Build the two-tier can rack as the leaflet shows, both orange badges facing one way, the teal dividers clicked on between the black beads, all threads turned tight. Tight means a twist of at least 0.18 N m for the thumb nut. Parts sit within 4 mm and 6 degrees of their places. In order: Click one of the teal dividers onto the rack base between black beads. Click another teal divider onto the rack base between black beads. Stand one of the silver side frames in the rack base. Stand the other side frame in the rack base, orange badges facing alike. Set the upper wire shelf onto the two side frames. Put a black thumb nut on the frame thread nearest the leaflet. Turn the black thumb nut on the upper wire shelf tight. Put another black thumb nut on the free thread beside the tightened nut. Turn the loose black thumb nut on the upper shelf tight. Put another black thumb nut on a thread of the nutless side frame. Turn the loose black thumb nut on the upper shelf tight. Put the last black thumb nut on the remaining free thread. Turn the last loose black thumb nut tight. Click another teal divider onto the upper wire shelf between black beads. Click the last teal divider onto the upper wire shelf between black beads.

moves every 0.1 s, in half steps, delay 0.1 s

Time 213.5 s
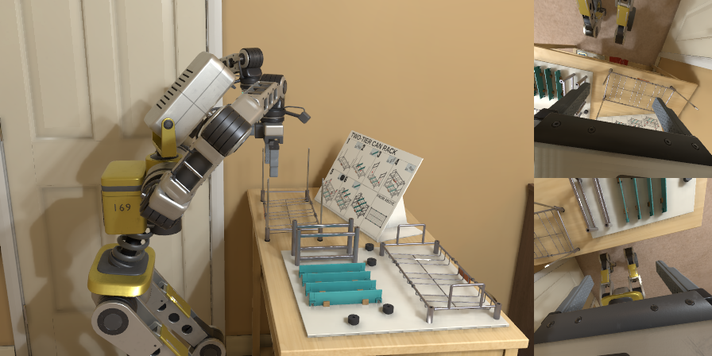C518 R503605602500600500511500401110e478563536 L487595672500600500489500599110e443563724

hold
R500496500 L500496500
R500488500e500488500 L500488500e500486500
R500474500e500472500 L500474500e500472500
R500462500e500462500 L500462500e500462500
R500454500e500458502 L500454500e501458498
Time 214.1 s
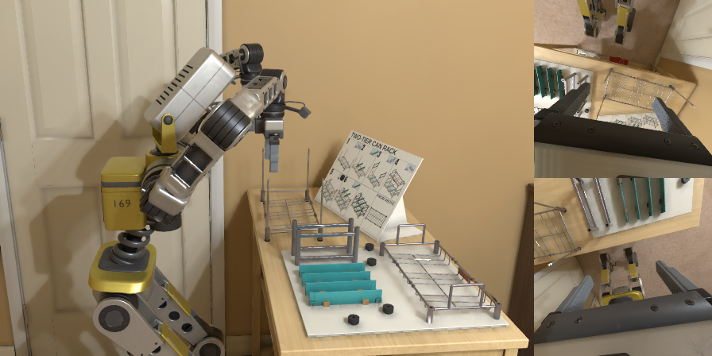C518 R503601602500600500511500401110e478560536 L487591672500600500489500599110e443560724

R500448500e499456502 L500448500e501456498
R500454500e500458502 L500454500e500458498
R500460500e500460500 L500460500e500460500
R500462500e500460500 L500460500e500460500
R500460500e500460500 L500460500e500460500
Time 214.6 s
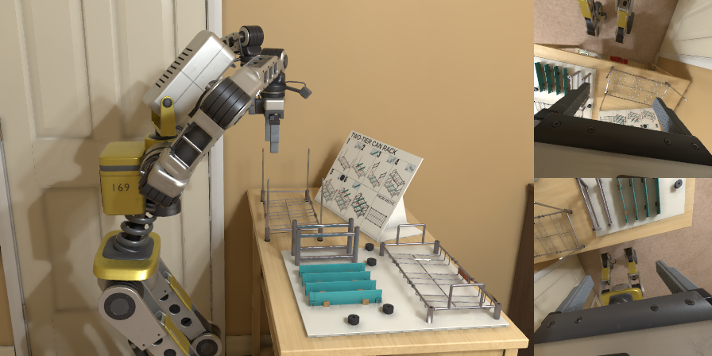C518 R503588602500600500511500401110e478549536 L487578672500600500489500599110e443549724

R500462500e500460500 L500462500e500460500
R500462500e500460500 L500462500e500460500
R500460500e500460500 L500460500e500460500
R500460500e500460500 L500460500e500460500
R500460500e500460500 L500460500e500460500
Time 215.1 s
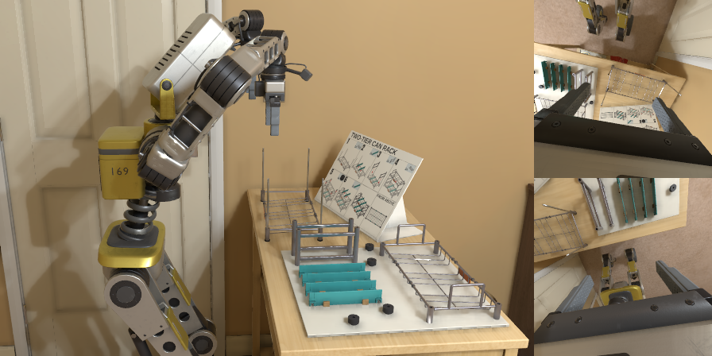C518 R503577602500600500511500401110e478538536 L487567672500600500489500599110e443538724

R500460500e500460500 L500462500e500460500
R500462500e500460500 L500462500e500460500
R500466500e501462498 L500466500e500462502
R500474500e501464498 L500474500e499464504
R500486500e501478498 L500486500e501478504
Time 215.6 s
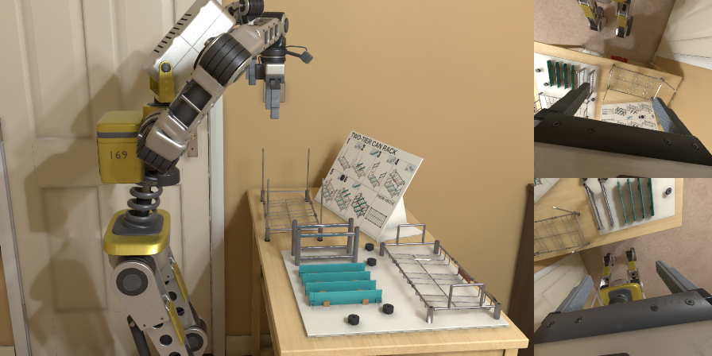C518 R502567602500600500511500401110e478527536 L487557672500600500489500599110e443527724

hold
hold
hold
hold
B500500499
B499500493
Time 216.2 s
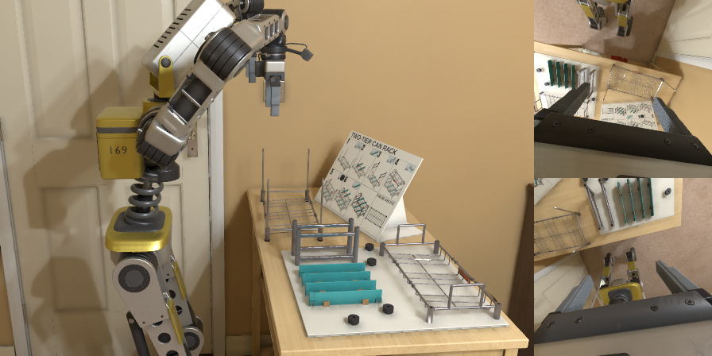C518 R502566602500600500511500401110e479524536 L487556672500600500489500599110e443524724

B497500483
B495500472
B493500461
R500500498 L500500498 B491500450
B490501442
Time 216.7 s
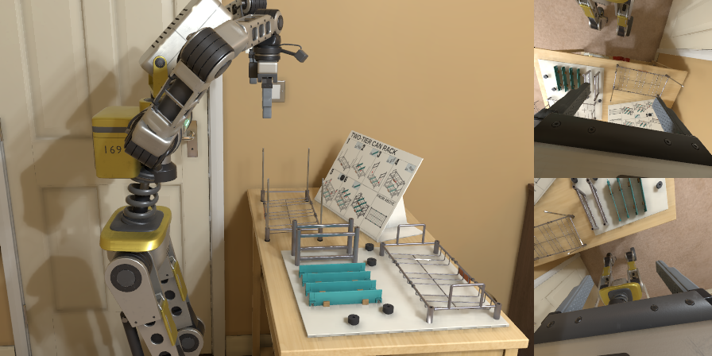C518 R498566594500600500501500400110e470524531 L489556664500600500499500600110e449524722

B489501435
B487501430
B487501426
R498498499 L500498498 B487501423
B487501422
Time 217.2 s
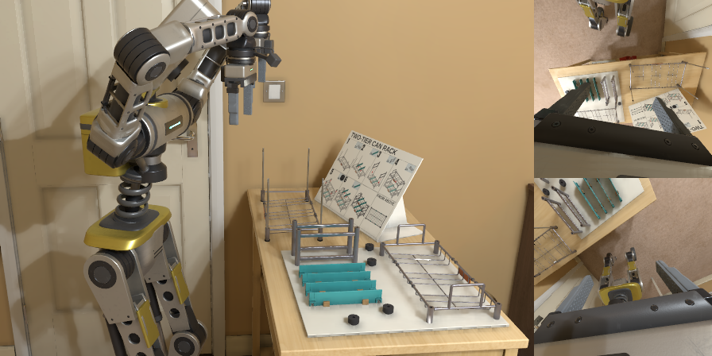C518 R482566574500600500474500403110e439524521 L492556645500600500525500597110e468524711

R500500500 B486501424
B487501427
B488501432
B489500438
B491500446
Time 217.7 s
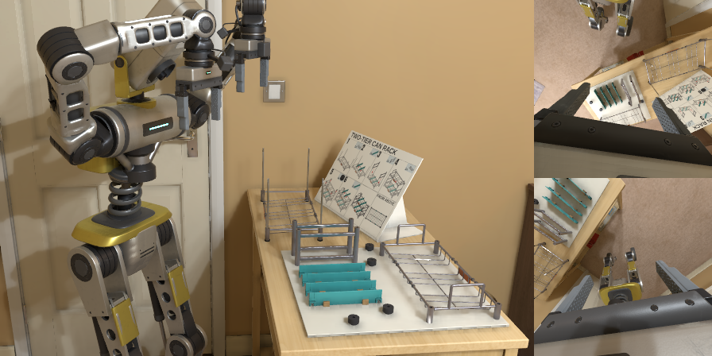C518 R460566559500600500449500414110e404524519 L489555624500600500551500586110e485524694

B492500455
L500500502 B494500465
R502500501 B496500476
B498500488
L502500501
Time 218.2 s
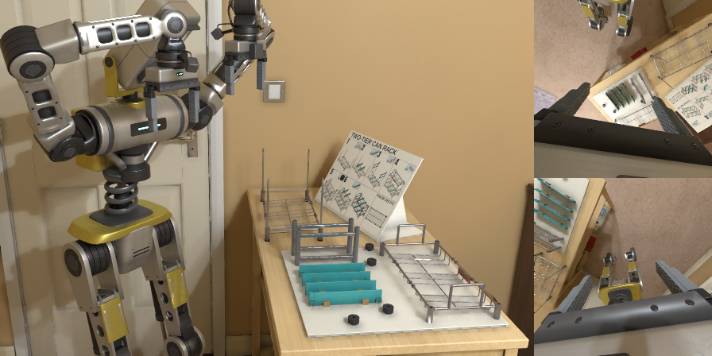C518 R448566554500600500437500422110e384524523 L485555614500600500563500578110e491524682

R502500501
hold
hold
hold
L508510498500488500460
L519522495500472500460
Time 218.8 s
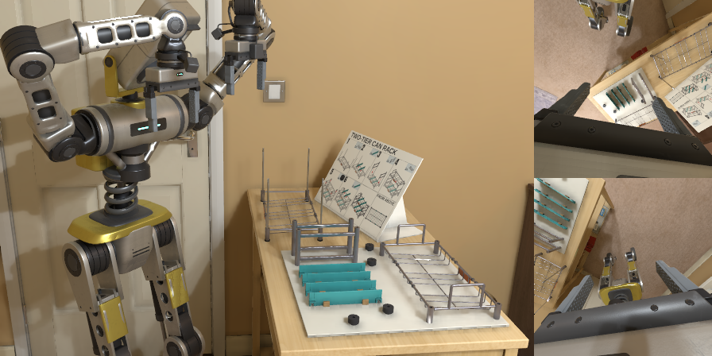C518 R448566554500600500437500422110e384524523 L485555614500600500563500578110e492524682

L532536494500456500460e519518501
L539546492500442500500
L543554491500434500500
L545556491500430500500e521522501
L547556490500428500500e522524499
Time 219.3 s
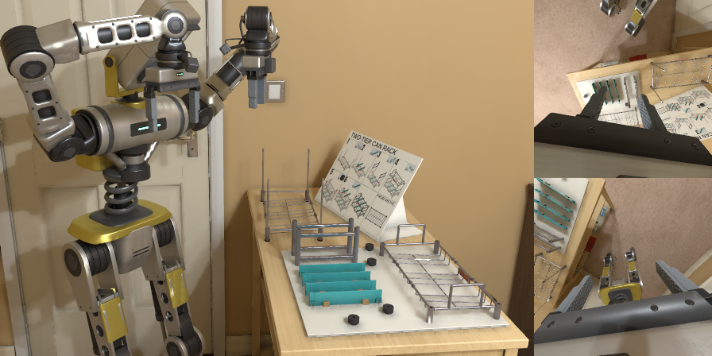C518 R448566554500600500437500422110e384524523 L494566612500600500523500597056e495528682

L549556490500428500500e522524499
L547554490500428498500e524524496
L548554492500428498500e519522495
L548556492500430500500e521526495
L547556490500430500500e521526493
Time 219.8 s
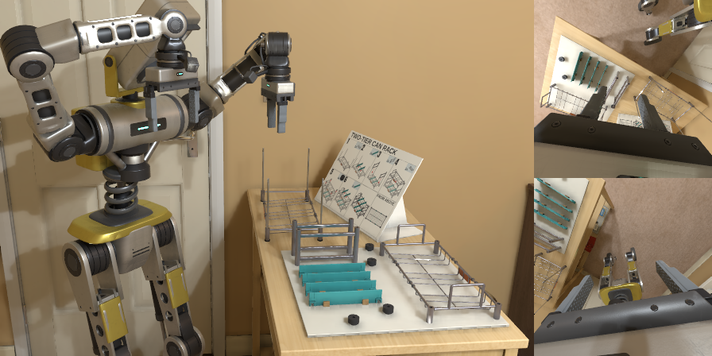C518 R448566554500600500437500422110e384524523 L507581610500600500456500590056e502534681

L547556490500428498500
L547556490500428498500e520524489
L547554490500428500500e522528488
L547556488500428500500e523534486
L547556488500428498500e521532484
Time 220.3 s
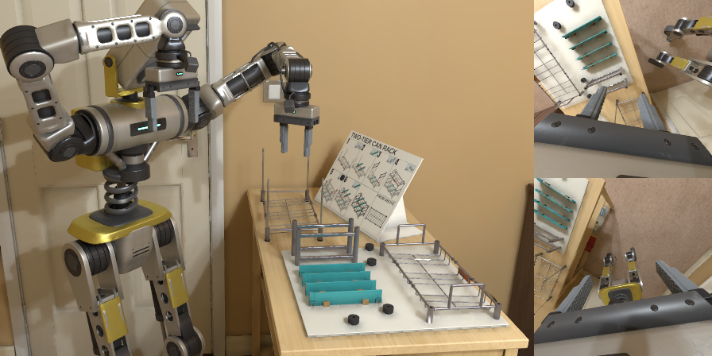C518 R448566554500600500437500422110e384524523 L520597607500600500409500542056e507541678

L547556488500430498500e521534486
L546556493500430500500
L546556493500428500500
L547556490500428498500e516532482
L547556490500430498500
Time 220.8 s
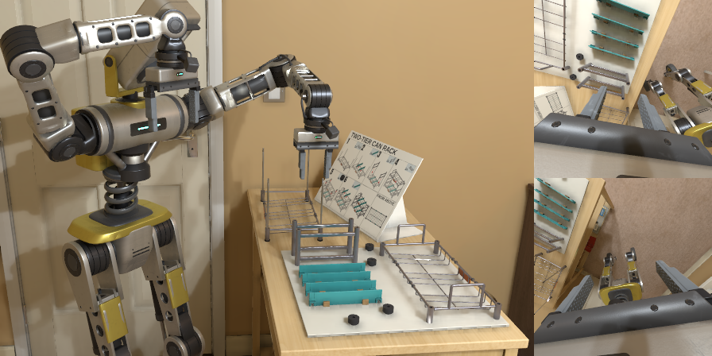C518 R448566554500600500437500422110e384524523 L533612605500600501403500476056e513549673

L547556490500428500500
L547556490500428500500
L547556490500428498500e514534472
L547556490500428498500e512538474
L545556491500430500500
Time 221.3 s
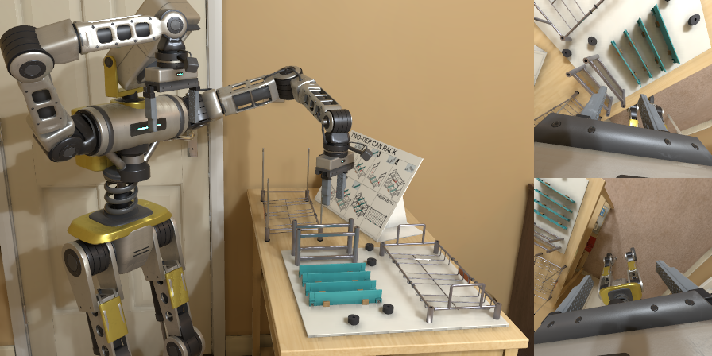C518 R448566554500600500437500422110e384524523 L546628602500600501440500420056e517558666

L547556490500432498500
L543558491500434498500
L537556493500440500500
L528550495500456500500
L517540496500472498500
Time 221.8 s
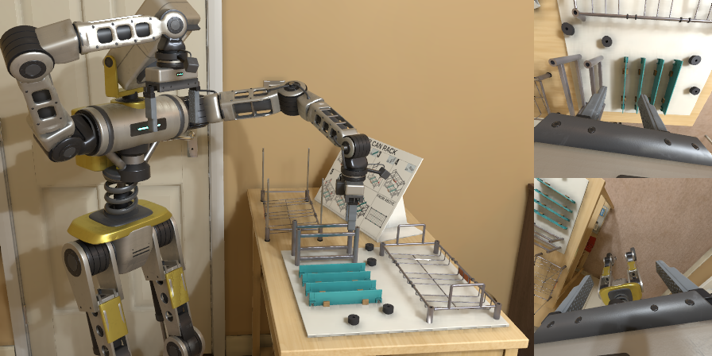C518 R448566554500600500437500422110e384524523 L558644600499600501500501400056e519568656

L510522498
L504506499500496500500
hold
hold
hold
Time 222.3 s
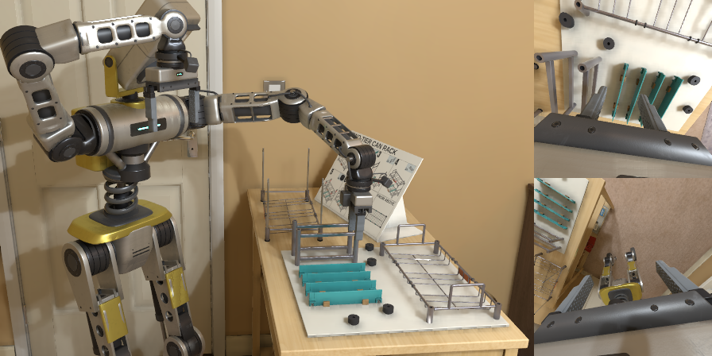C518 R448566554500600500437500422110e384524523 L560649599500600500513501401056e519571653

L483518498500502500472
L462540497
L445564495e503526514
L438580493e502532508
L451586492
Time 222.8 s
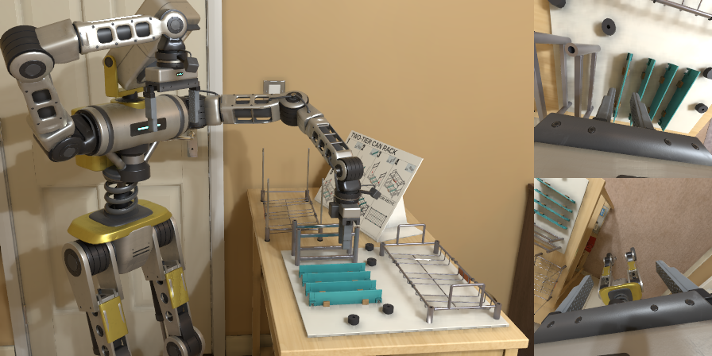C518 R448566554500600500437500422110e384524523 L551660598500600501512501401028e519574655

L471578493
L487560497
L496542501
L500520500
L500506500
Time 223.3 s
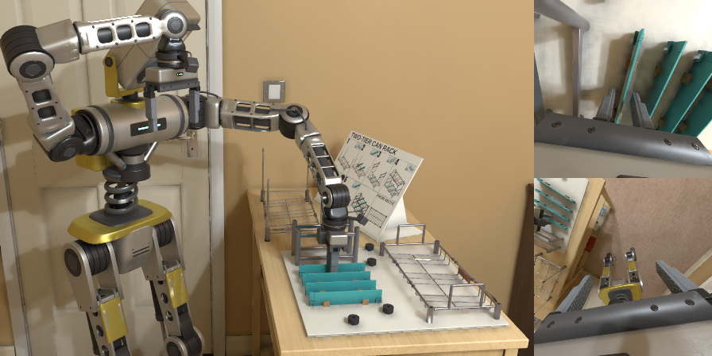C518 R448566554500600500437500422110e384524523 L546677597499600501512501401028e519582652

hold
hold
L500500500500502500472
hold
hold
hold
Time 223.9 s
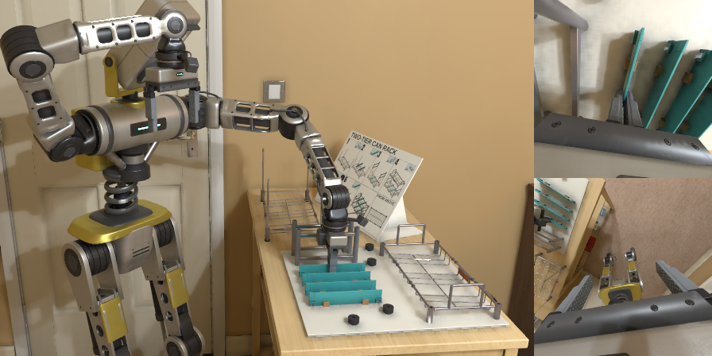C518 R448566554500600500437500422110e384524523 L546677597500600501511501401002e519583652

L500496500
L500476502
L499450504
L498418509
L497394519
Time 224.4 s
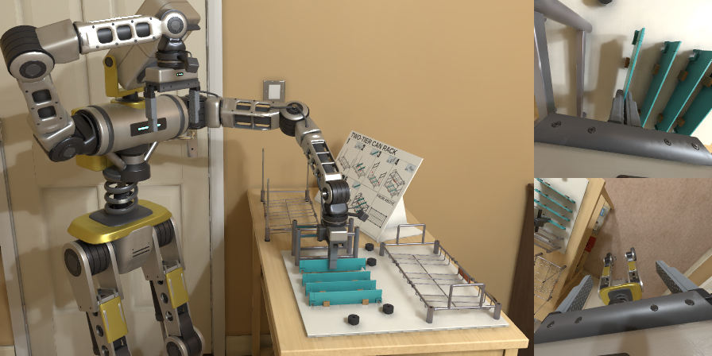C518 R448566554500600500437500422110e384524523 L546671598500600500511500401002e519580654

L493382539500500500500
L488386559
L482406583
L476424603e472488620
L475438615500502502500e461502625
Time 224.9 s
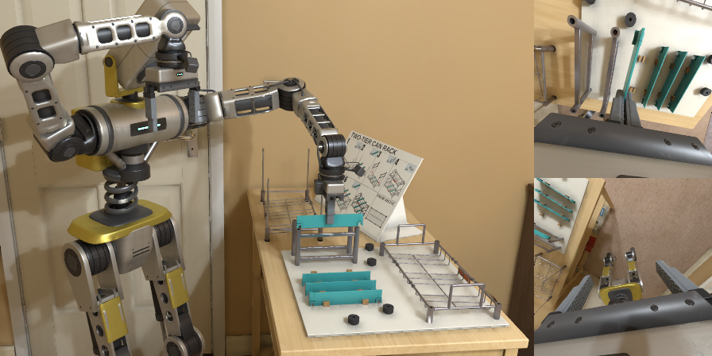C518 R448566554500600500437500422110e384524523 L543642610501600500511500401002e517565674

L476444619e452516621
L474446620502502501500e444528613
L476446619502504501500
L475454622
L474466626
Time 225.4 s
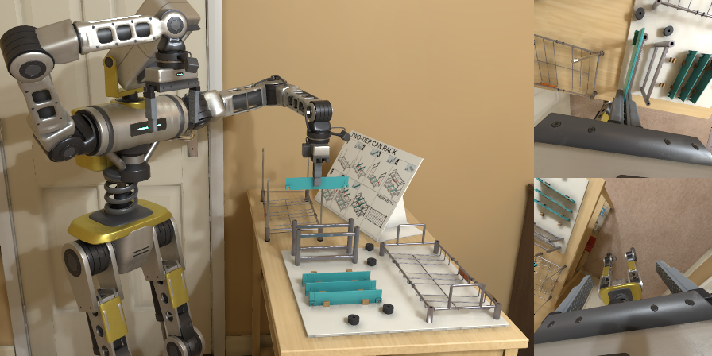C518 R448566554500600500437500422110e384524523 L536626642500600500509500400002e503571707

L474494628
L475524624
L476550619502502500500e404554553
L477566615e397524550
L477572613502502501500
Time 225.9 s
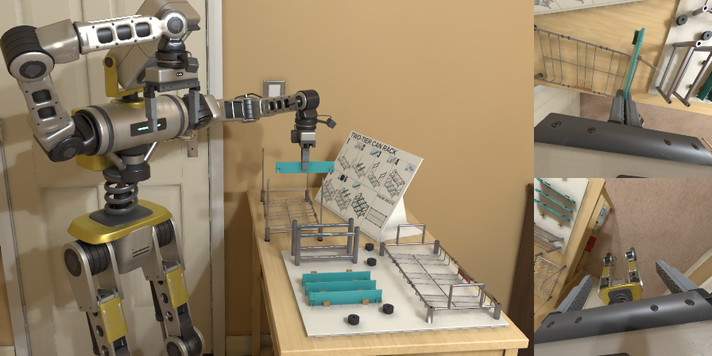C518 R448566554500600500437500422110e384524523 L529627675500600499508499400002e479590725

L476574611
L478574609500502500500
L479574606500504498500e426522510
L479570598
L481560587
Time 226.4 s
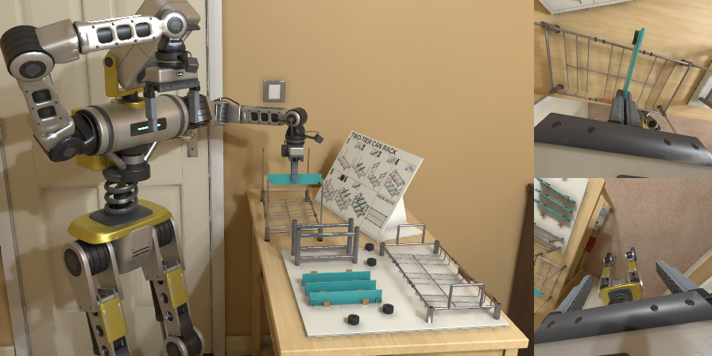C518 R448566554500600500437500422110e384524523 L522648705500600500506500400002e455594732

L486546567
L490532544
L495514520
L500504506e498506499
L500500500e500508498
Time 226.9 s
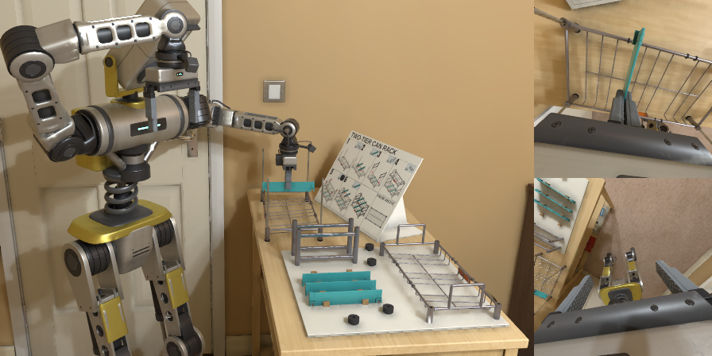C518 R448566554500600500437500422110e384524523 L519659721500600500505500400002e448595733

hold
hold
hold
L500522498
L500546498
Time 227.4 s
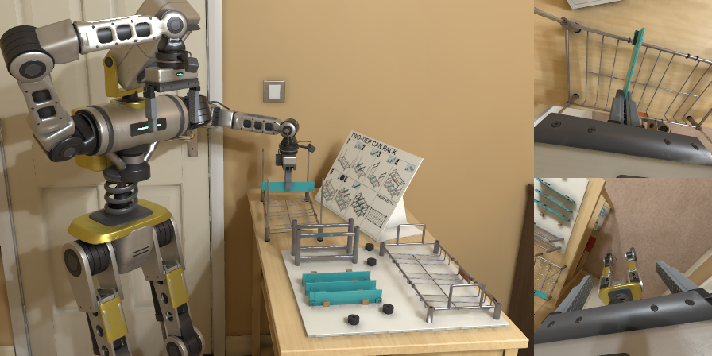C518 R448566554500600500437500422110e384524523 L519659721500600500505500400002e448596732

L500550498
L500542498e507512496
L500530498e503516495
L500518500e503508497
L500512500e504502499
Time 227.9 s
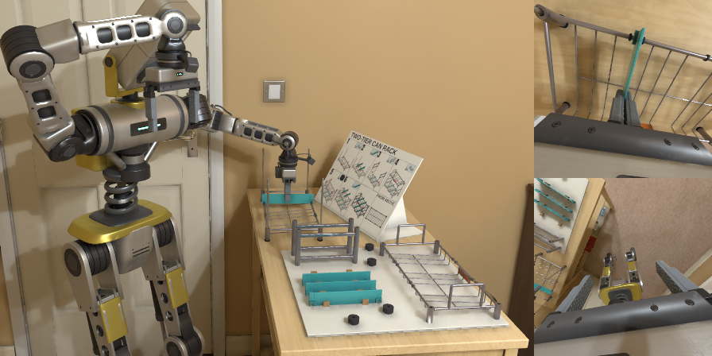C518 R448566554500600500437500422110e384524523 L518670721500600500505500400002e449599732

L500512500e504502499
L500514500e504504499
L500520500e504504499
L498526500e503510497
L500528500
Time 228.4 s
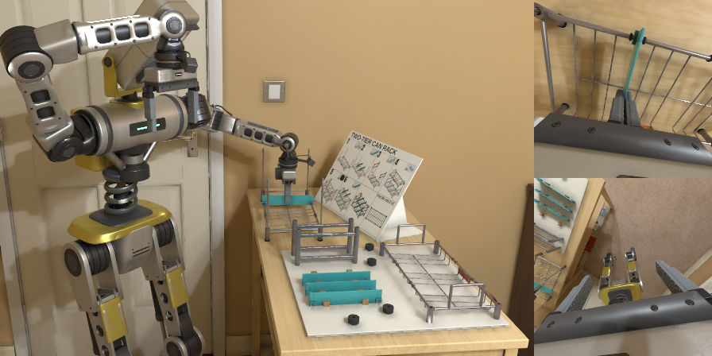C518 R447566553500600500437500422110e384524523 L518671721500600500505500400002e450599731

hold
hold
L500522500
L500516500
L500510500
L500504498
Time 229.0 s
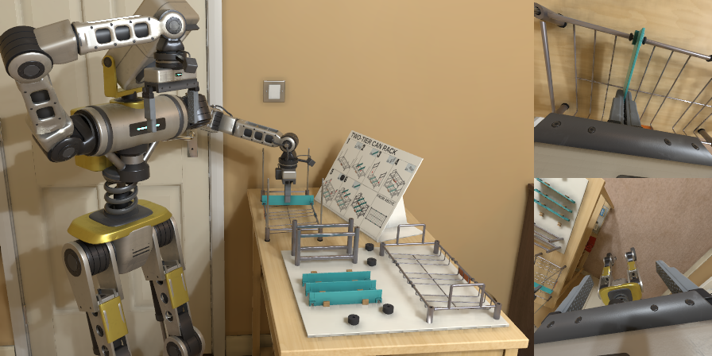C518 R447566553500600500437500422110e384524523 L518671721500600500505500400002e450599731

hold
L500502498500500500500
hold
hold
L500502498500500500540
L500502498500500500540
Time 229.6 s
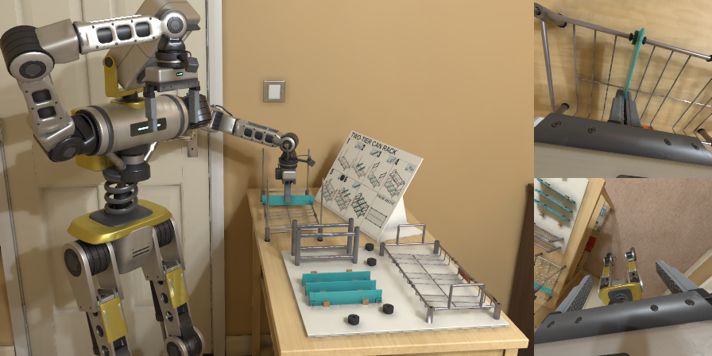C518 R448566554500600500437500422110e384524523 L518671721500600500505500400002e449599732

L500504500500500500539
hold
hold
hold
L500488500
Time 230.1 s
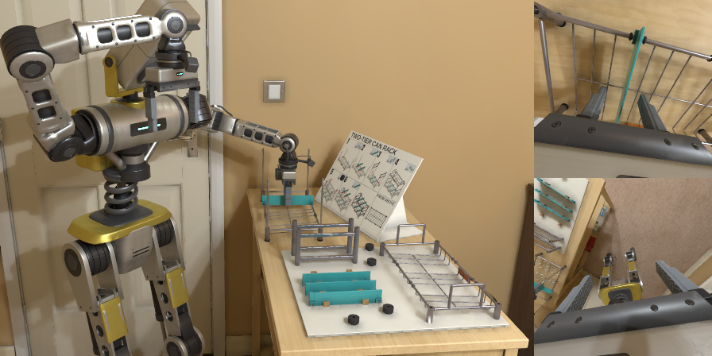C518 R448566554500600500437500422110e384524523 L518672721500600500505500400055e449599731

L500464498
L504438484e497490503
L512416464e507490502
L520410439
L528416415500498502500
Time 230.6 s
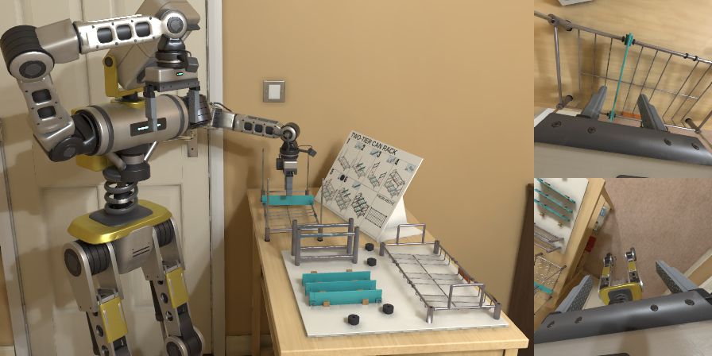C518 R448566554500600500437500422110e384524523 L520659717500600500505500400055e449597732

L533424399e570484493
L533428395500498500500e579486486
L533430395e586478481
L533432393e592468473
L534436390e596460464
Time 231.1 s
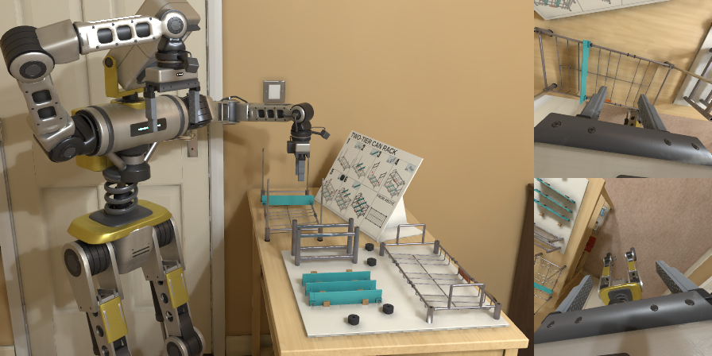C518 R448566554500600500437500422110e384524523 L528638691500600501507501400055e468591730

L534442390498498500500e596456453
L537458386498496500500
L540478379
L539498375500498500500
L539512377500498500500
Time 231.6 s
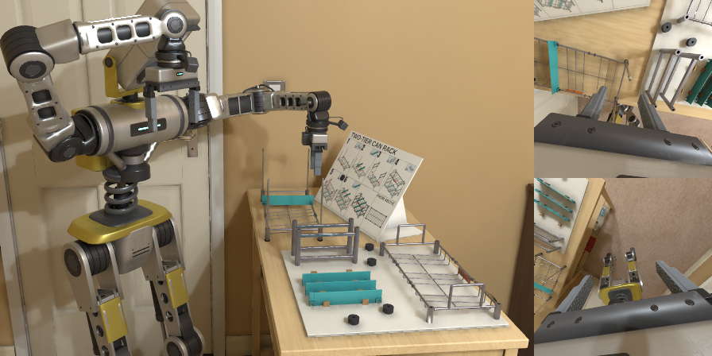C518 R448566554500600500437500422110e384524523 L539624659500600500509500400055e495578716

L538526379500498500500e569462404
L538540379e561468396
L538548381498498499500
L539550383
L539550385
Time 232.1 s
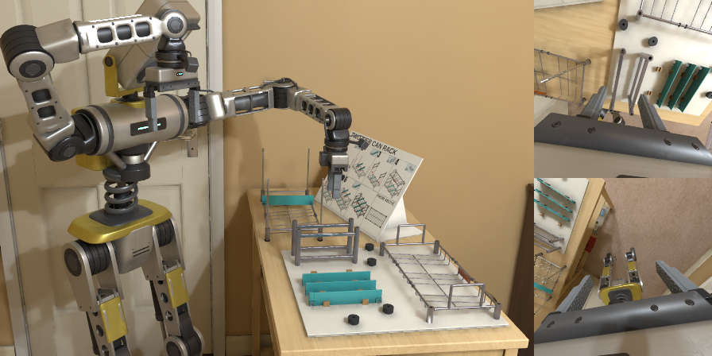C518 R448566554500600500437500422110e384524523 L549632626499600501511501401055e514569688

L539550385500500498500
L536550390500498498500
L534546399
L531538418
L523526443
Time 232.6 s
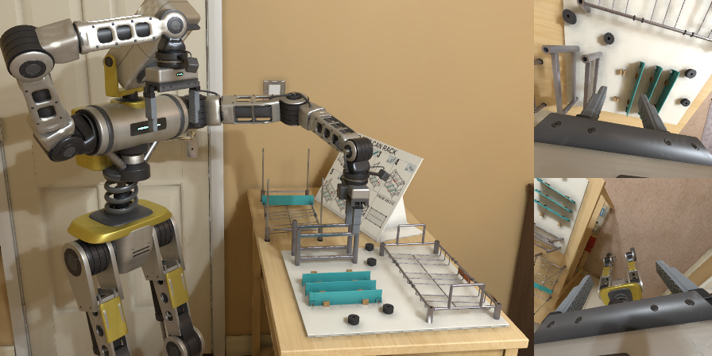C518 R448566554500600500437500422110e384524523 L559645595499600501512501401055e519575653

L513514468
L507506488
hold
hold
hold
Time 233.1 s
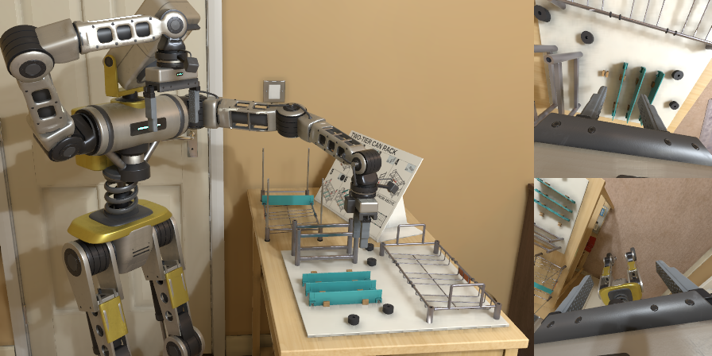C518 R448566554500600500437500422110e384524523 L562649586500600500512500401055e517580641

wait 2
L500500502
L502500501
hold
L500500500
hold
L500500500500498500500
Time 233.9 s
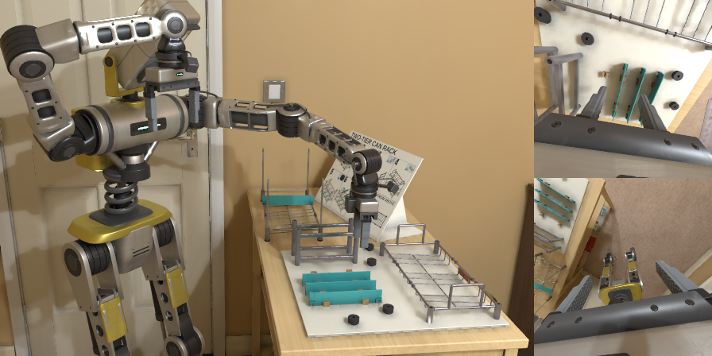C518 R448566554500600500437500422110e384524523 L562649587500600500512500401055e517580641

L498502500500498500472
L483518498
L464540497
L445564495
L436582493
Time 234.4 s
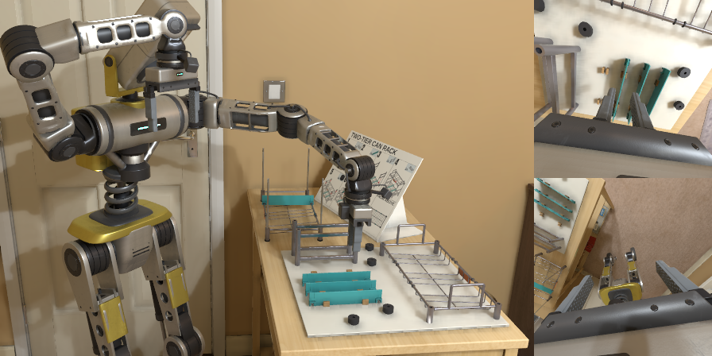C518 R448566554500600500437500422110e384524523 L557655586500600500513500401027e518581643

L449588494e498530499
L470580497
L487560497
L496542499
L500520500
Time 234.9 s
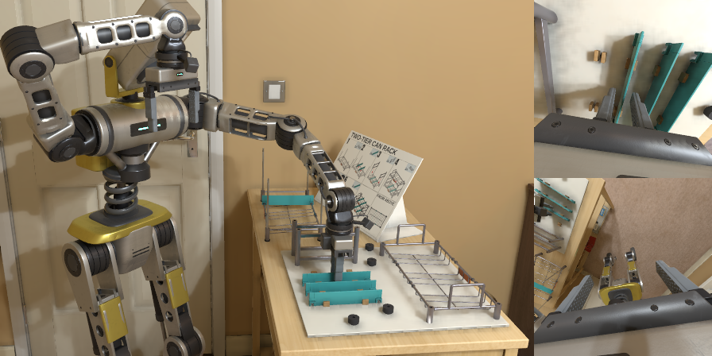C518 R448566554500600500437500422110e384524523 L547675585500600500513500401027e517589643

hold
L500500500
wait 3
L500500500500500500473
hold
hold
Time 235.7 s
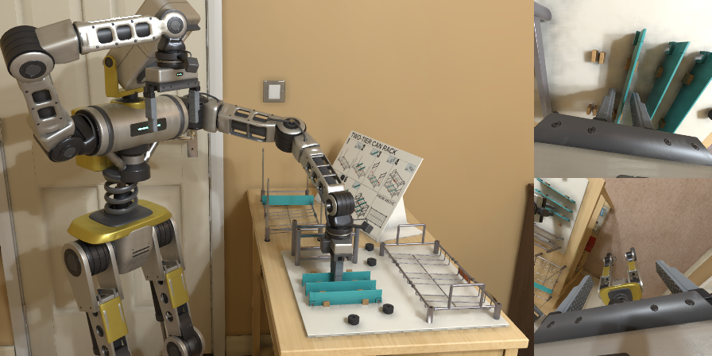C518 R448566554500600500437500422110e384524523 L547677585500600500513500401016e516590642

hold
L500486502
L499464502
L496436516
L492412533
